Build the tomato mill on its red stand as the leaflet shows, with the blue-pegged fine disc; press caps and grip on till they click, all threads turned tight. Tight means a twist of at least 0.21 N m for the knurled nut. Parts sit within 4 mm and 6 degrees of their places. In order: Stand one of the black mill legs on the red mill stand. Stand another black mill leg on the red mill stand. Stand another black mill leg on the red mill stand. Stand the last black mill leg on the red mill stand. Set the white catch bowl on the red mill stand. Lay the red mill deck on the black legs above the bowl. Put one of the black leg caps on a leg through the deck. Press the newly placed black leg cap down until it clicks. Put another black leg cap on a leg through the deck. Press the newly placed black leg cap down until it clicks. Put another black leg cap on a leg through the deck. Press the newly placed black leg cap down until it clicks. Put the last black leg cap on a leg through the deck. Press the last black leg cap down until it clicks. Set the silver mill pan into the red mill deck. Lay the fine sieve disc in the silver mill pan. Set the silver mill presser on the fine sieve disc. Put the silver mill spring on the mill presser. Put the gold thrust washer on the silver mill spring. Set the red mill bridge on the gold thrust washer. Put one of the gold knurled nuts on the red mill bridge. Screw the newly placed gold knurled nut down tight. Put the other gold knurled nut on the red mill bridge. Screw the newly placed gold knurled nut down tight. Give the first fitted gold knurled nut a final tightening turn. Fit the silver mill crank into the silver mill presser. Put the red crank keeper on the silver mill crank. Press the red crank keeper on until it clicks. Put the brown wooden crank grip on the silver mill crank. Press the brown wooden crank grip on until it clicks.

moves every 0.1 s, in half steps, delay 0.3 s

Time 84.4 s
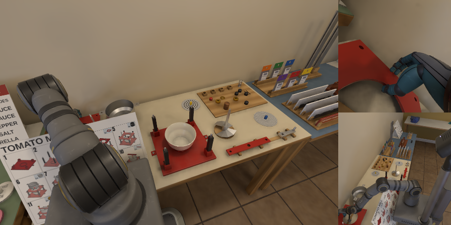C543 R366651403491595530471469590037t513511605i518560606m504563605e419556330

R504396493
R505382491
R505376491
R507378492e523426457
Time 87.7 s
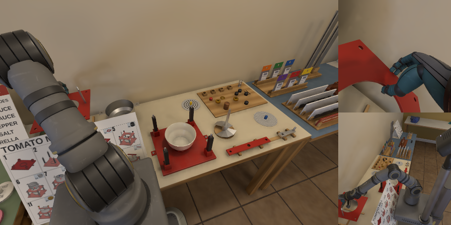C543 R373609401491595529471470591038t512511605i519559606m504562605e435529318

B491448501
B490443501
B488438502
B487434502
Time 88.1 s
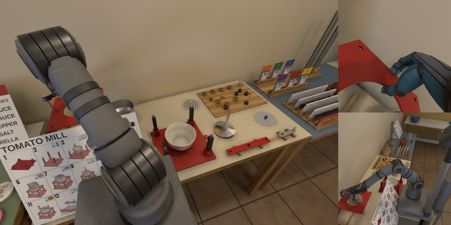C543 R391609403491595529471470591038t512511605i519559606m504562605e453529320

B487430502
B487428501
R504498499 B487426502
B486426502
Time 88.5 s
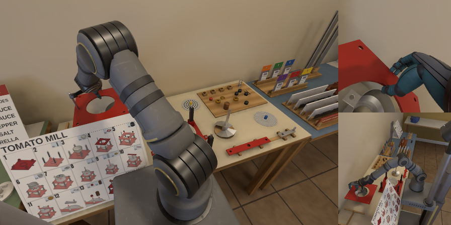C543 R418608405491595529470470590038t512511605i519559606m504562605e480529323

B486425502
B486426501
B487427502
B487430502
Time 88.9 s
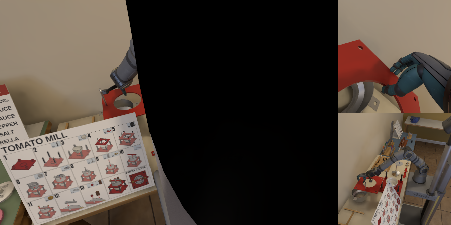C543 R448609409491595529470470590038t512511605i519559606m504562605e510529327

B487433502
B488437501
B489441501
B490447501
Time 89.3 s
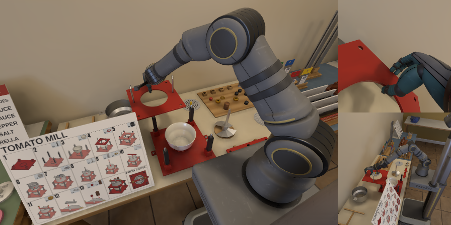C543 R477609413491595529469470590038t512511605i519559606m504562605e539529331

B491453501
B492459501
B494465501
B495473501
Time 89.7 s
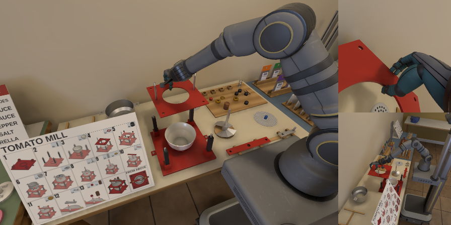C543 R499608415490595529469470590038t512511605i519559606m504562605e562529334

B497481501
B498489500
hold
hold
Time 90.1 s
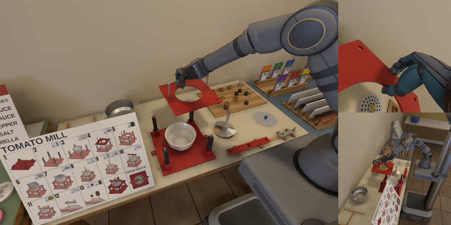C543 R511608417490595529469470590038t512511605i519559606m504562605e573529335

hold
hold
hold
R500496489
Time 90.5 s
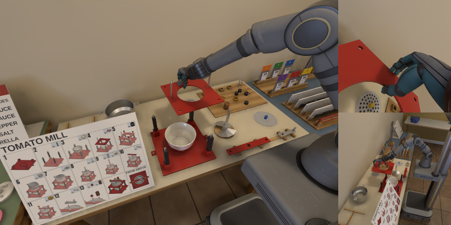C543 R511609417491595529469470590038t512511605i519559606m504562605e575529336

R496498477
R491502460
R490504447
R483508430496502499500
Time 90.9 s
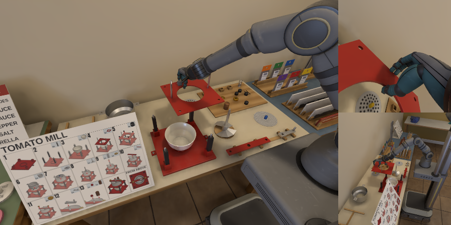C543 R511609416490595529469470590038t512511605i519559606m504562605e574529335

R479512413
R475514395
R472516385496502499500
R473514388
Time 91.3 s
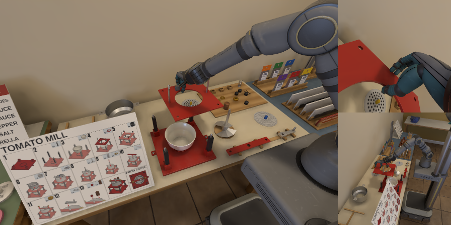C543 R508610407491595529469470590038t512511605i519559606m504562605e573527332

R475512399496502499500
R481510418496502499500
R486508435
R489506449
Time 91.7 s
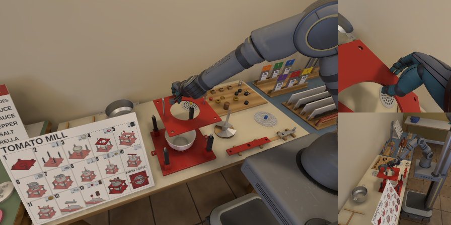C543 R502613389491595529470470590038t512511605i519559606m504562605e571526326

R491502460
hold
R499498487
hold
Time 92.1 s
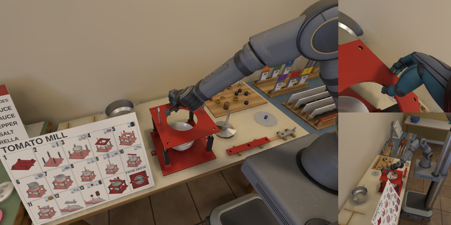C543 R500614380491595529471470591038t512511605i519559606m504562605e570526323

hold
hold
R504496501
hold
R503494503
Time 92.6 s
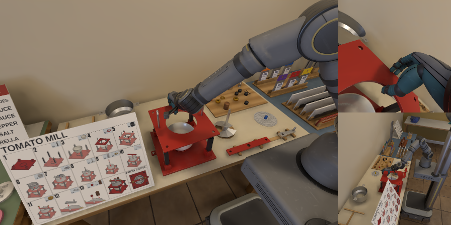C543 R499615379491595529471470591038t512511605i519559606m504562605e569526323

R503494503
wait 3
R499498502492502497500
R497500501491502495500
R495502502488502491500
R496504500489502490500
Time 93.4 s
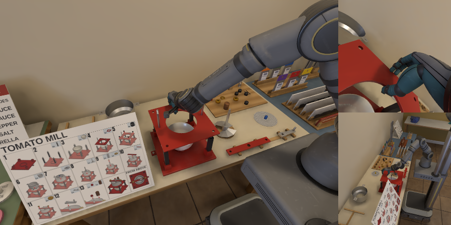C543 R499615379491595529471470591038t512511605i519559606m504562605e569526323

R499504502
R502506501
R504506501
R502508501
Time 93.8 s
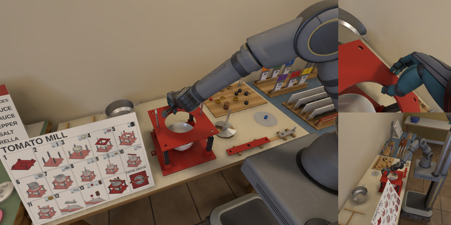C543 R498616379495597525471475592038t512511605i519559606m504562605e568527324

R502510501
R502510501
R504510500
R504510500
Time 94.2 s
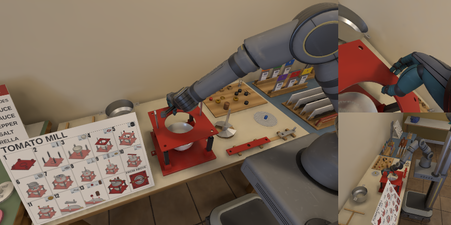C543 R498617379496597524471476592038t512511605i519559606m504562605e567528325

R503512499
R502514501
R502514501
R502512501
